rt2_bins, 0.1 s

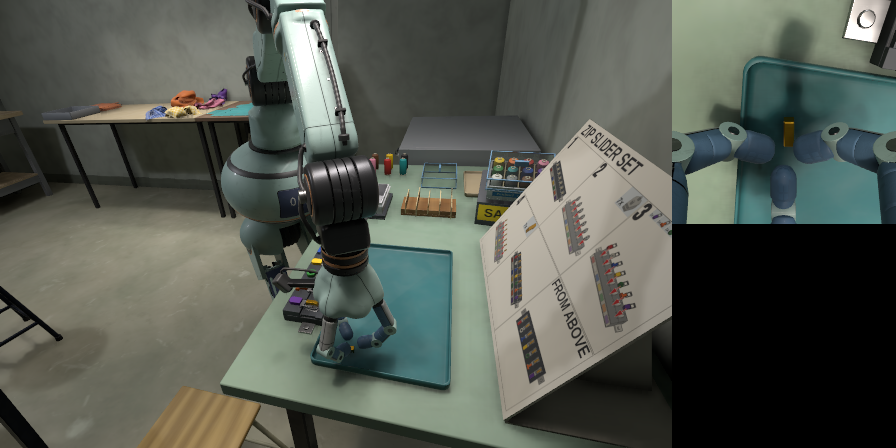R 563 -199 21, 0 0 -100, -31 95 0, 16, tips 0 -16 132, 13 8 133, -14 8 132. Base. Camera 878 -403 433, -75 46 -48, 56 82 -8

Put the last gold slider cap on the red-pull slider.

0 127 129 126 128 128 128 226 128 128 128 128 128 128 128 128 128 128 128 128
